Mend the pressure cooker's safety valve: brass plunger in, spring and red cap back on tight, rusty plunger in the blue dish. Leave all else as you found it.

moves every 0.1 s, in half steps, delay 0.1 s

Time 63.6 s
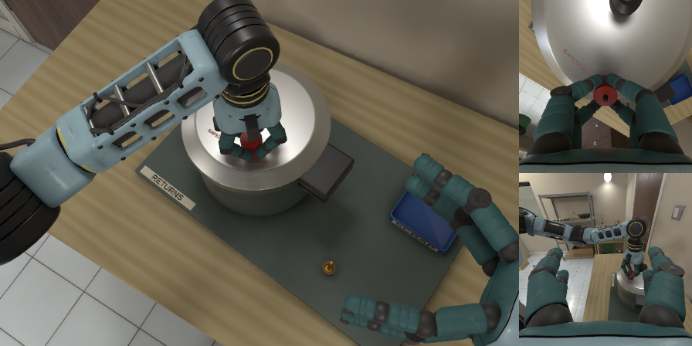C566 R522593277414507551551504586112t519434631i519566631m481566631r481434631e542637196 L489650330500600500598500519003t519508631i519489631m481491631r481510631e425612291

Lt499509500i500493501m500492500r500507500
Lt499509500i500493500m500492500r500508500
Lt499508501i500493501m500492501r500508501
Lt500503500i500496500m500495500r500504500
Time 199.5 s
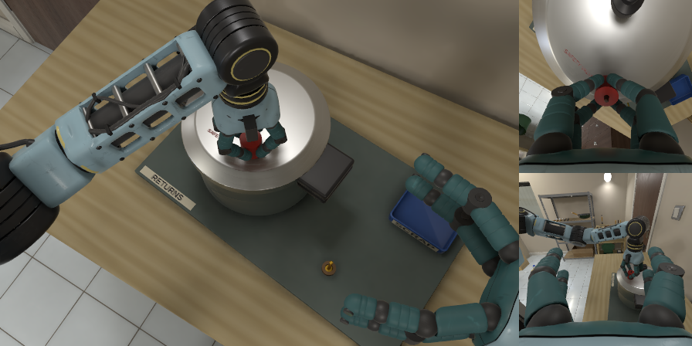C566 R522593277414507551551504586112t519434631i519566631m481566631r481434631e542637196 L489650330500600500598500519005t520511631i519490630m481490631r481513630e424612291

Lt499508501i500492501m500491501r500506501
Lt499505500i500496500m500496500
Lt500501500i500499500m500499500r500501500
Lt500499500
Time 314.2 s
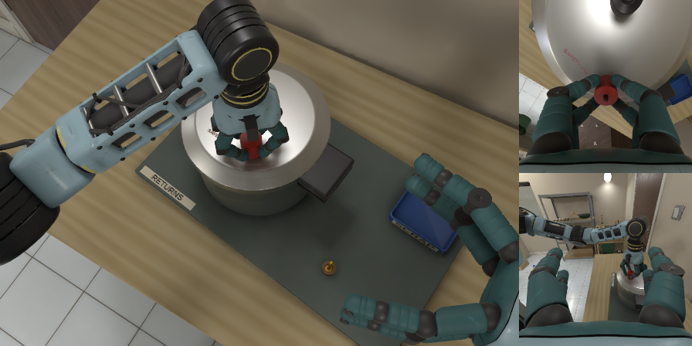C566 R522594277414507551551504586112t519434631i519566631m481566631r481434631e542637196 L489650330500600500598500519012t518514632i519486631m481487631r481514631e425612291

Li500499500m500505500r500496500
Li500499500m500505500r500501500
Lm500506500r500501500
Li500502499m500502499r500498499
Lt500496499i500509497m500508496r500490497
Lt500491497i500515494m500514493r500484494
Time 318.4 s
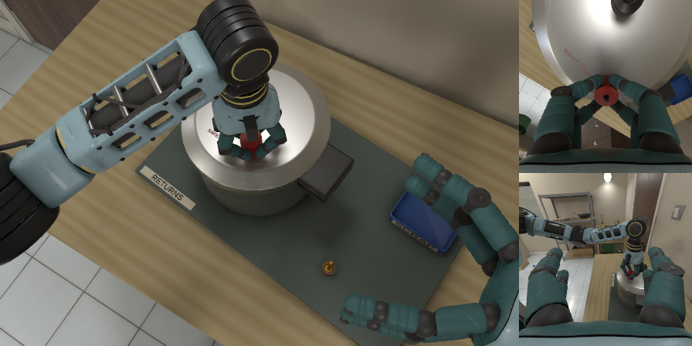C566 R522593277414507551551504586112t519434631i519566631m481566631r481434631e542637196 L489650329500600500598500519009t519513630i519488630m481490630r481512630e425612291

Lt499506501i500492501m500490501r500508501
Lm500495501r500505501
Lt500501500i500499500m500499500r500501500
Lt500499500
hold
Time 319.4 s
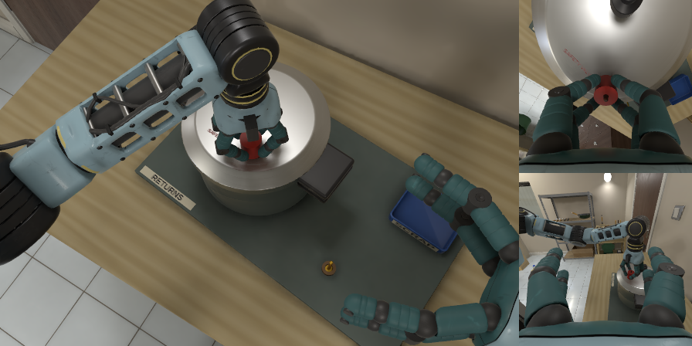C566 R522593277414507551551504586112t519434631i519566631m481566631r481434631e542637196 L489650329500600500598500519011t519515632i519488632m481488631r481512631e425612291

Li500500499m500505500r500498500
Lm500505500r500500499
Li500499499m500505500r500500499
Lm500506500
Lt500496498i500505498m500505497r500494498
Lt500491496i500512495m500511494r500487495
Lt500487495i500518492m500517490r500482492
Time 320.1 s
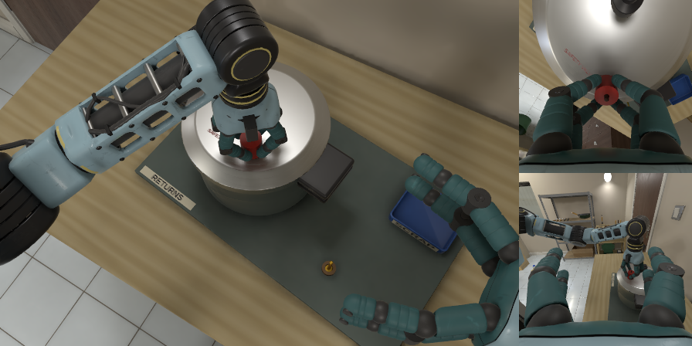C566 R522593277414507551551504586112t519434631i519566631m481566631r481434631e542637196 L489650329500600500598500519009t519514630i519489630m481492631r481511631e425612291

Lm500517491r500483492
Lt500494498i500511496m500511495r500489496
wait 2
Lr500489495
hold
Lt499497499i500506497m500506497r500494497
Lt499502500i500499499m500497499r500502499
Lt499506501i500493500m500491500r500507500
Li500493501m500490500r500508501
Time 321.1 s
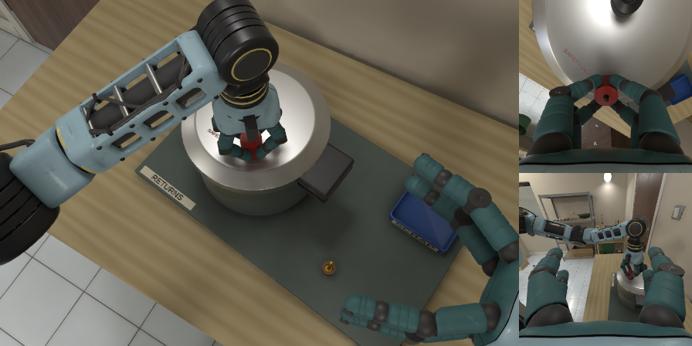C566 R522593277414507551551504586112t519434631i519566631m481566631r481434631e542637196 L489650329500600500598500519011t519514630i519487630m481489630r481512630e425612291

Lt500505501i500493501m500490501r500507501
Li500497501m500495501
Lt500501500i500499500m500499500r500501500
Lt500499500
Lt500499500
Lt500495500i500505500m500505500r500495500
Lt500495500
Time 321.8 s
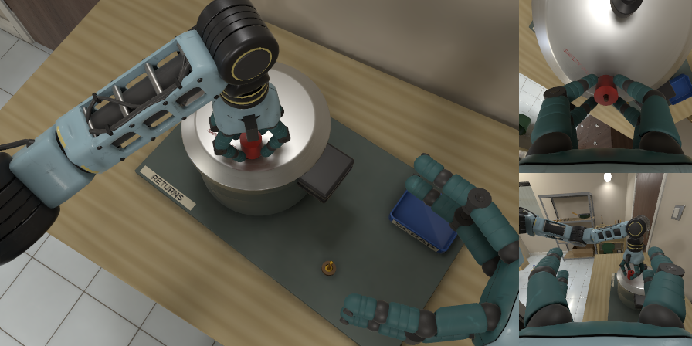C566 R522593277414507551551504586112t519434631i519566631m481566631r481434631e542637196 L489650329500600500598500519018t518517631i519483631m481482631r481518631e425612291

Lt500495500i500505500m500505500r500495500
Lt500501500i500505500m500505500r500495500
Lt500501500i500505500m500505500r500495500
Li500500499m500505500r500495500
Li500499500m500505500r500500499
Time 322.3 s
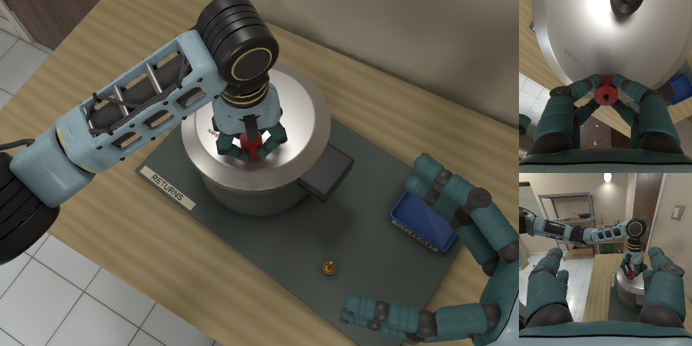C566 R522593277414507551551504586112t519434631i519566631m481566631r481434631e542637196 L489650329500600500598500519013t519516631i519487631m481490632r481512632e425612291

Lm500506500
Lm500506500
Lt500495498i500507497m500507496r500491497
Lt500490496i500514494m500513492r500484494
Lt500487495i500518492m500518490r500480492
Lm500517491
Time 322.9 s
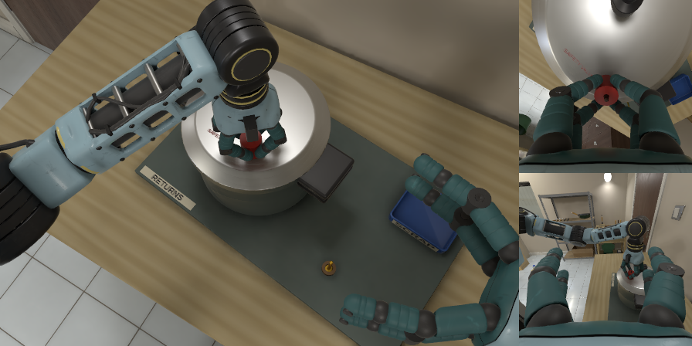C566 R522594277414507551551504586112t519434631i519566631m481566631r481434631e542637196 L489650329500600500598500519006t519512630i519489630m481493631r481509630e425612291

hold
Lt499495498i500511496m500511495r500489496
Lr500489495
hold
Li500511495
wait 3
Lt500495498i500509496m500509495r500490496
Lt500499499i500503498m500502498r500498498
Lt500504501i500496500m500493500r500506500
Lt499506501i500493500m500490500r500508500
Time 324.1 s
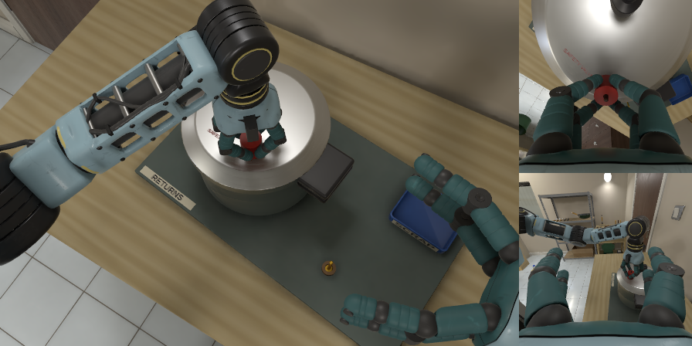C566 R522593277414507551551504586112t519434631i519566631m481566631r481434631e542637196 L489650329500600500598500519009t519513630i519488630m481491631r481511630e425612291

Lt499506501i500493501m500490501r500509501
Lr500507501
Lt500501500i500498500m500497500r500503500
Lm500499500r500501500
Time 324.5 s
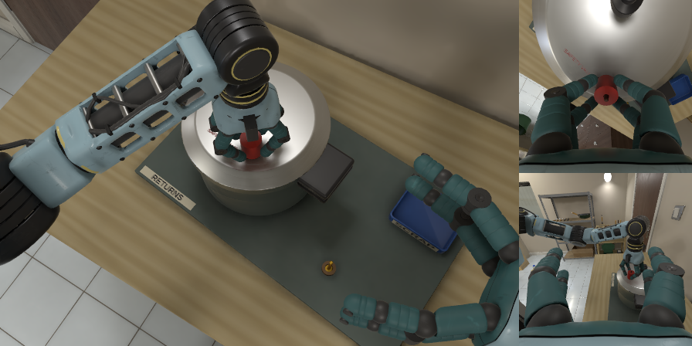C566 R522593277414507551551504586112t519434631i519566631m481566631r481434631e542637196 L489650329500600500598500519019t518518631i519482631m481482631r481518631e425612291

Lt500499500i500501500m500501500r500499500
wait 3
Lt500495500i500505500m500505500r500495500
hold
Lt500495500i500505500m500506500r500495500
Lt500501500i500505500m500506500r500495500
Li500503500m500506500r500495500
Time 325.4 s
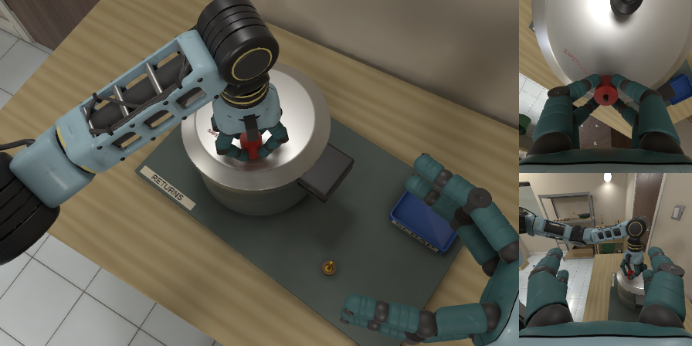C566 R522594277414507551551504586112t519434631i519566631m481566631r481434631e542637196 L489650330500600500598500519011t518514632i519487631m481488631r481513631e425612291

Li500500499m500506500r500499500
Lm500507499
Lt500496499i500506498m500506498r500494498
Lt500491497i500513496m500512494r500487495
Lt500490496i500515495m500513493r500485494
Li500513495
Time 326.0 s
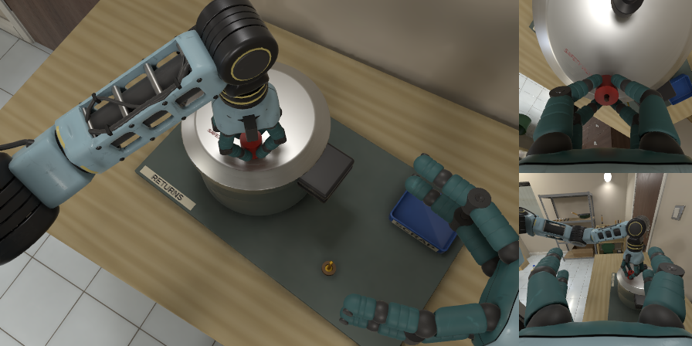C566 R522593277414507551551504586112t519434631i519566631m481566631r481434631e542637196 L489650329500600500598500519008t519513631i519490631m481492631r481511631e425612291

hold
Lm500511494
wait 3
Lt500494498
Lt500497498i500507496m500506496r500493496
Lt499502500i500499499m500497499r500501499
Lt499505501i500493500m500490500r500507500
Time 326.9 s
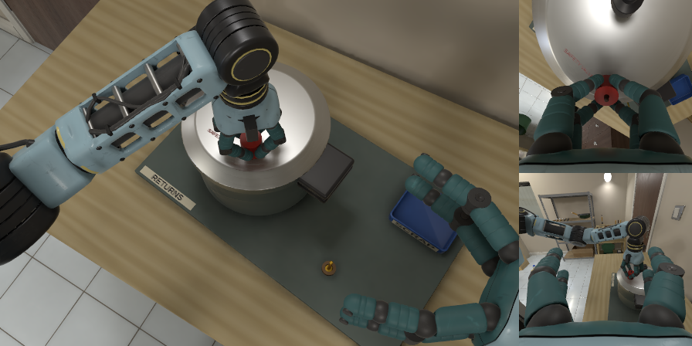C566 R522593277414507551551504586112t519434631i519566631m481566631r481434631e542637196 L489650329500600500598500519007t519512630i519490631m481492630r481510631e425612291

Lt499505502i500492501m500490501r500508501
Lt500505502i500493501m500491501r500508501
Lt500503500m500496500r500504500
Lt500501500i500499500m500499500r500501500
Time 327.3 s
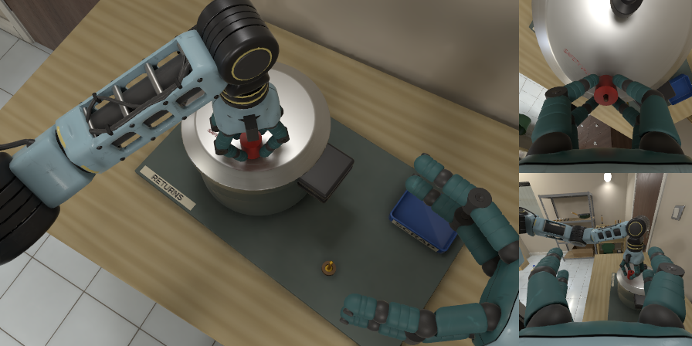C566 R522593277414507551551504586112t519434631i519566631m481566631r481434631e542637196 L489650329500600500598500519020t518518632i519482631m481482631r481518631e425612291

hold
Lt500499500r500499500
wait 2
Lt500494500i500505500m500505500r500495500
hold
Lt500494500i500505500m500505500r500495500
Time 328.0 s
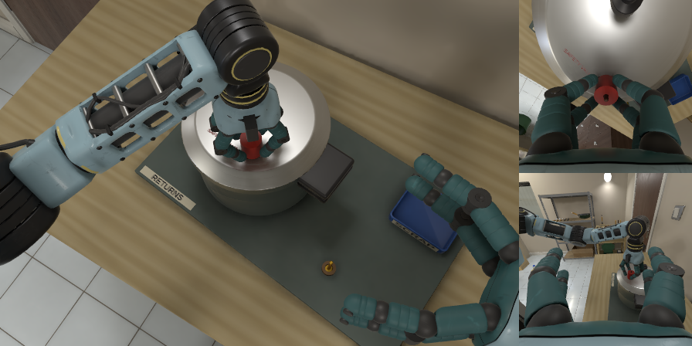C566 R522593277414507551551504586112t519434631i519566631m481566631r481434631e542637196 L489650329500600500598500519014t518515632i519485631m481485631r481515631e425612291

Lt500500499i500505500m500505500r500495500
Li500505500m500505500r500495500
Li500501500m500505500r500499500
Lm500505500
Lm500506500
Li500502499m500504499r500497499
Lt500496498i500509496m500508496r500491496
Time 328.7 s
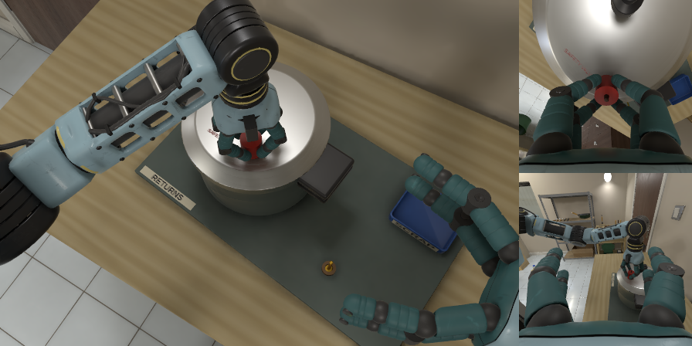C566 R522593277414507551551504586112t519434631i519566631m481566631r481434631e542637196 L489650329500600500598500519010t519515631i519488631m481491632r481512631e425612291

Lt500491497i500515494m500514493r500484494
Lt500488495i500519491m500518490r500480491
Lt500490496
hold
Lr500483492
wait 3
Li500516492m500515492r500484492
Lt499495498i500511495m500509495r500489494
Lt499502501i500500499m500498499r500500499
Lt499506501i500493500m500490500r500507500
Lt500506501i500492500m500489500r500508500
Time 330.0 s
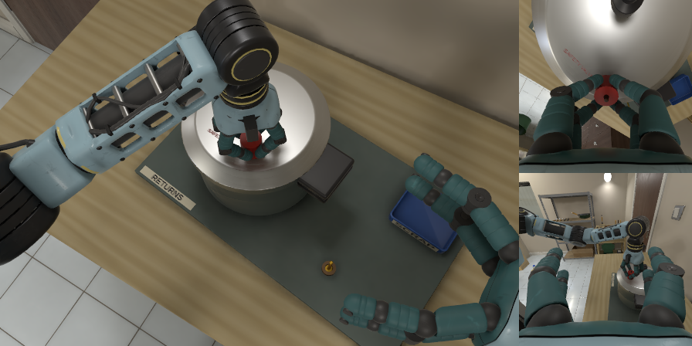C566 R522593277414507551551504586112t519434631i519566631m481566631r481434631e542637196 L489650329500600500598500519010t519514630i519488630m481490630r481512631e425612291

Lt500505501i500492501m500490501r500508501
Li500495501m500495501
Lt500501500i500499500m500499500r500502500
Lt500499500r500499500
Lt500499500i500501500m500501500r500499500
Lt500495500i500505500m500505500r500495500
Lt500495500r500495500
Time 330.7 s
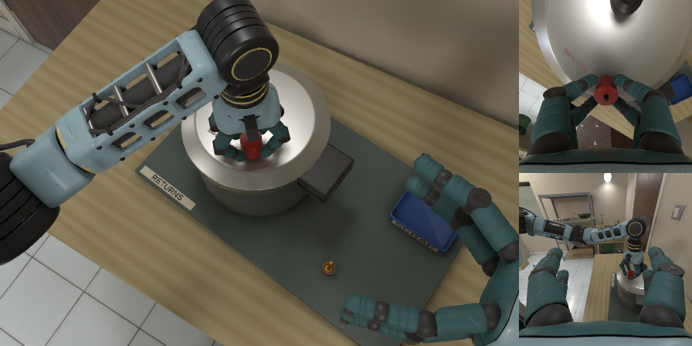C566 R522593277414507551551504586112t519434631i519566631m481566631r481434631e542637196 L489650329500600500598500519020t519518631i519482631m481482631r481518631e425612291

Lt500495500i500505500m500505500r500495500
Lt500495500i500505500m500505500r500495500
Lt500494500i500505500m500505500r500495500
Lt500494500i500499500m500505500r500499500
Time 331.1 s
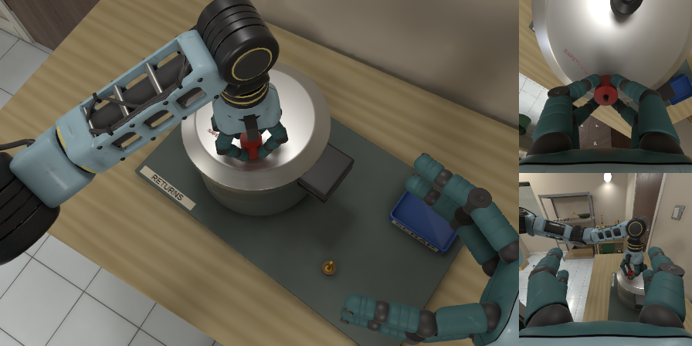C566 R522593277414507551551504586112t519434631i519566631m481566631r481434631e542637196 L489650330500600500598500519009t519512632i519487631m481488631r481512632e425612291

Lt500493500i500499500m500505500
Lt500492499m500506500
Lm500507499
Lt499493496i500508497m500508496r500492497
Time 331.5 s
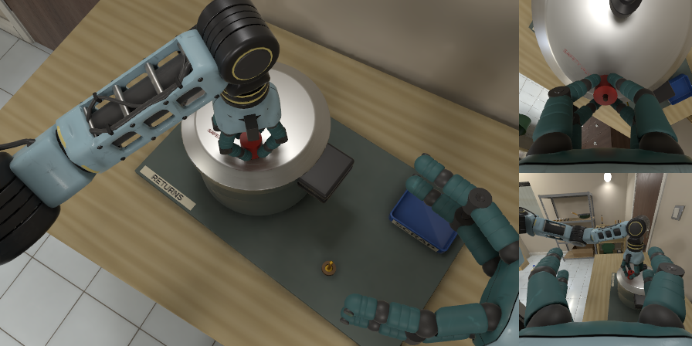C566 R522593277414507551551504586112t519434631i519566631m481566631r481434631e542637195 L489649329500600500598500519007t520509633i519486632m481490632r481513632e425612291

Lt499489494i500515494m500514493r500485494
Lt499486492i500519491m500519490r500481491
hold
Lm500517491
Lt498489495i500514494m500514492r500486493
Lt498491496i500512495m500512494r500488495
Lt498489495i500514494m500514493r500486493
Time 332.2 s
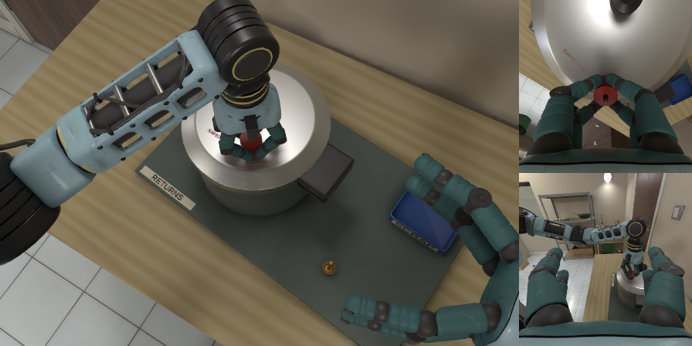C566 R522594277414507551551504586112t519434631i519566631m481566631r481434631e542637195 L489650329500600500598500519002t520507631i519489630m481493631r481509631e425612291

Li500516493m500516492r500484493
Lt498488494i500517492m500517491r500483492
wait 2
Lt499490495i500514493m500514492r500486493
Lt499498498i500506497m500505497r500495497
Lt499507500i500496500m500494500r500505500
Lt499510501i500493501m500490501r500508501
Lt499510500i500493501m500490500r500508500
Lt498508500i500494501m500491500r500507500
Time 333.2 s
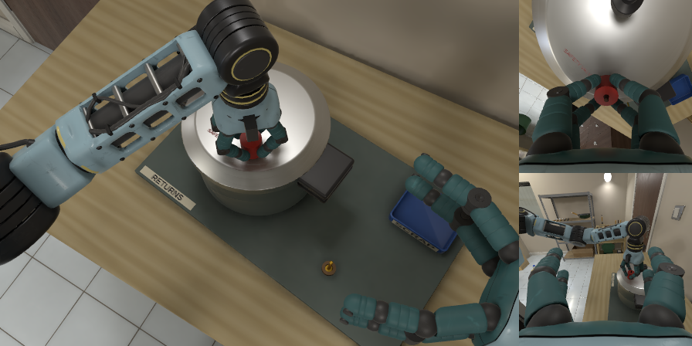C566 R522593277414507551551504586112t519434631i519566631m481566631r481434631e542637196 L489650329500600500598500519016t519516631i519484631m481484631r481516631e425612291

Lt499503500i500498500m500497500r500503500
Lt499500500
Lt500498500m500501500r500499500
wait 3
Lt500495500i500505500m500505500r500496500
hold
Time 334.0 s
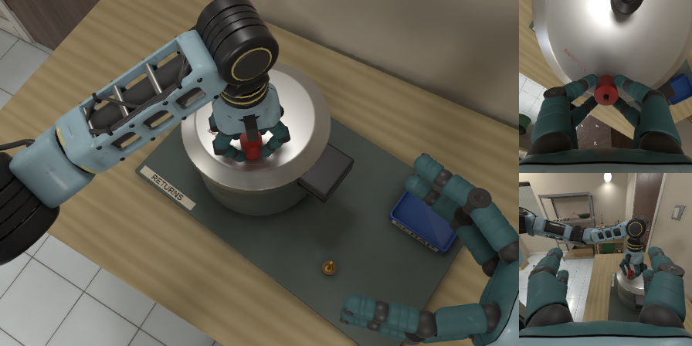C566 R522593277414507551551504586112t519434631i519566631m481566631r481434631e542637196 L489650329500600500598500519018t518517631i519483631m481482631r481517631e425612291

Lt500495500r500496500
Lt500501500i500505500m500505500r500496500
Li500505500m500505500r500496500
Li500499500m500505500r500496500
Li500499500m500505500r500501500
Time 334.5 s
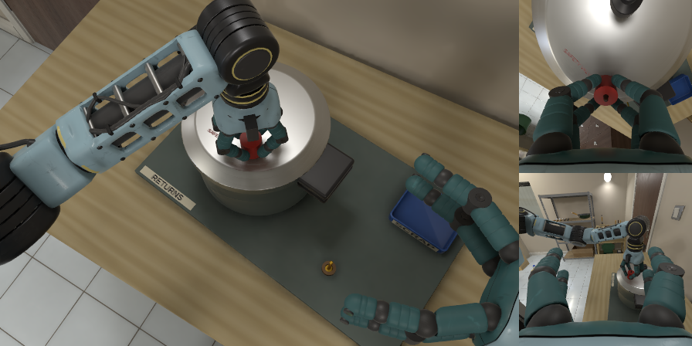C566 R522593277414507551551504586112t519434631i519566631m481566631r481434631e542637196 L489650329500600500598500519012t518516631i519488631m481488631r481513631e425612291

Lm500505500r500501500
Lm500506500
Lt500496499i500505498m500505498r500495498
Lt500492497i500512495m500511494r500488495
Lt500488495i500518492m500516491r500482492
Lt500490496i500514494m500514492r500486494
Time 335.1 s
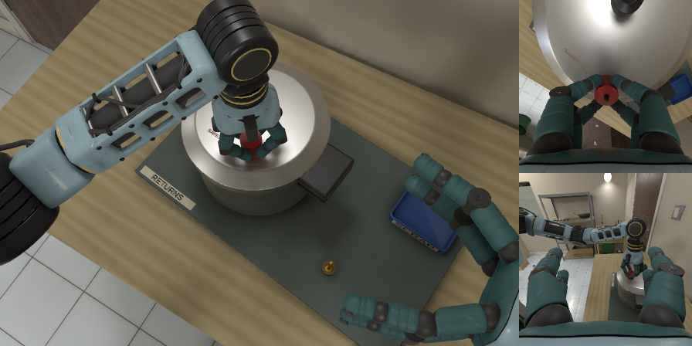C566 R522593277414507551551504586112t519434631i519566631m481566631r481434631e542637196 L489650329500600500598500519008t519514630i519489630m481493631r481510630e425612291

Lt500493498i500511496m500511495r500489496
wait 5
Lt500497498i500506497m500506496r500494497
Lt500502500i500499499m500496499r500502499
Lt499505500i500493500m500490500r500507500
Lt499505501i500493501m500490501r500508501
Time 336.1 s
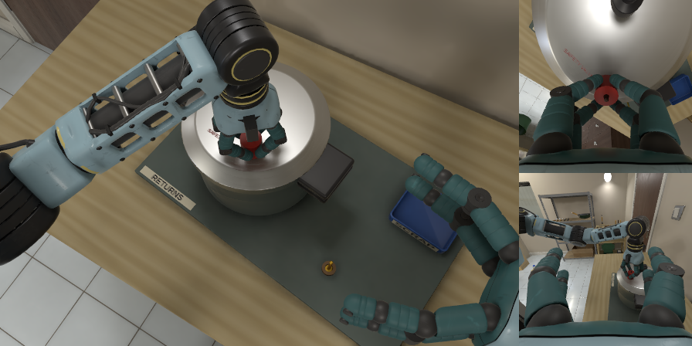C566 R522593277414507551551504586112t519434631i519566631m481566631r481434631e542637196 L489650329500600500598500519010t519514630i519488630m481491630r481511630e425612291

Lt499504501i500493501m500490501r500507501
Lt500502501i500497501m500495501r500503501
Li500499500m500499500
hold
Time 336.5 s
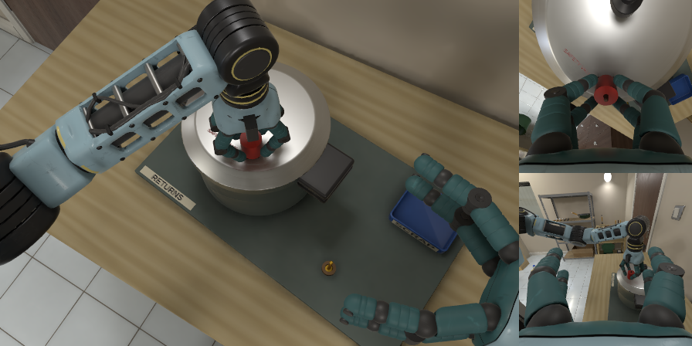C566 R522593277414507551551504586112t519434631i519566631m481566631r481434631e542637196 L489650329500600500598500519020t518519631i519482631m481481631r481518631e425612291

Lt500499500
Lt500494500i500505500m500505500r500495500
Lm500505500
Lt500494500i500505500m500505500r500494500
Lt500500499i500505500m500505500r500495500
Li500505500m500505500r500495500
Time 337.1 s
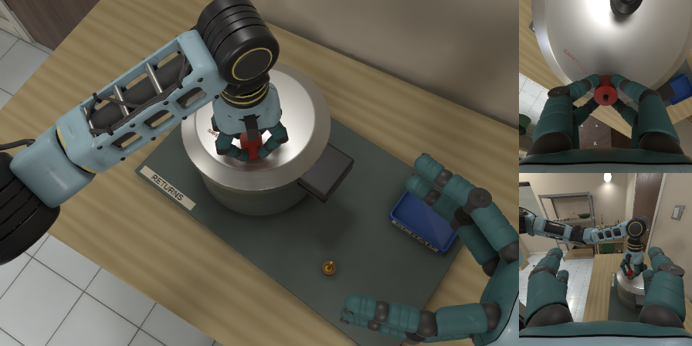C566 R522593277414507551551504586112t519434631i519566631m481566631r481434631e542637196 L489650329500600500598500519011t519515631i519487632m481488631r481512632e425612291

Li500501500m500506500r500499500
Lm500506500
Li500499499m500506499
Lt500498499i500506498m500504498r500494498
Lt500493498i500513495m500510495r500487495
Lt500489496i500518492m500516491r500481491
Lt500489496i500518492m500518491r500481491
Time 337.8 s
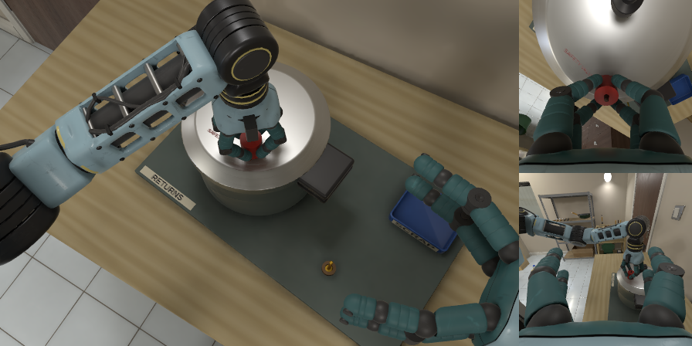C566 R522593277414507551551504586112t519434631i519566631m481566631r481434631e542637196 L489650329500600500598500519008t519514630i519490631m481492631r481511631e425612291

Li500517492
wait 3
Lm500515492
Lt499496498i500511495m500509495r500489495
Lt499502500i500500499m500498499r500500498
Lt499506501i500492500m500490500r500507500
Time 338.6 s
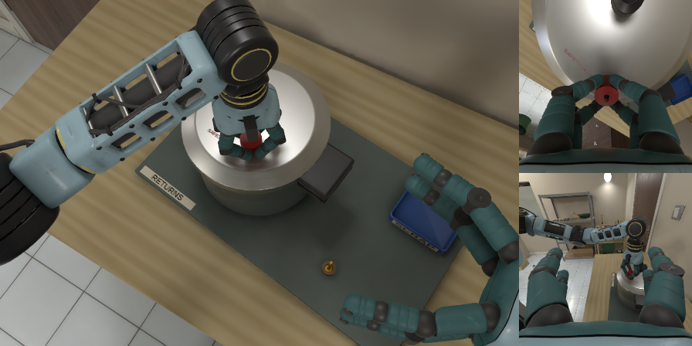C566 R522593277414507551551504586112t519434631i519566631m481566631r481434631e542637196 L489650329500600500598500519006t519512630i519490631m481493631r481510631e425612291

Lt500506501i500492500m500489500r500508500
Li500492501m500490501r500508501
Lr500504501
Li500499500m500499500r500501500
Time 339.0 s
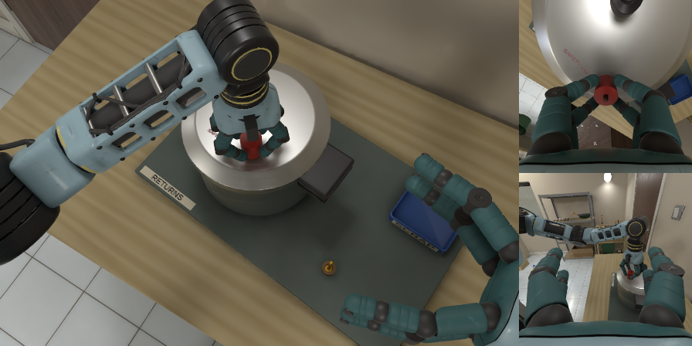C566 R522593277414507551551504586112t519434631i519566631m481566631r481434631e542637196 L489650329500600500598500519020t519518631i519482631m481482631r481518631e425612291

hold
Lt500499500m500501500
Lt500496500i500505500m500504500r500495500
Lm500504500
Lt500496500m500505500r500495500
Lt500496500i500505500m500504500r500495500
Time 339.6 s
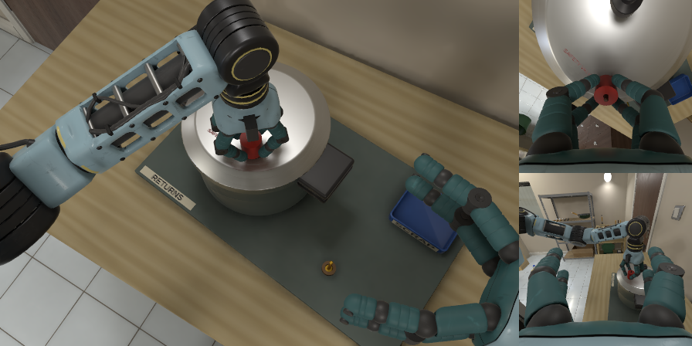C566 R522593277414507551551504586112t519434631i519566631m481566631r481434631e542637196 L489650329500600500598500519013t519515631i519486631m481485631r481514631e425612291

Lt500501500i500505500m500504500r500495500
Li500501500m500504500r500499500
Li500499500m500505500
Lm500505500
Lm500505500
Lm500506500
Lt500497499i500506498m500505498r500494498
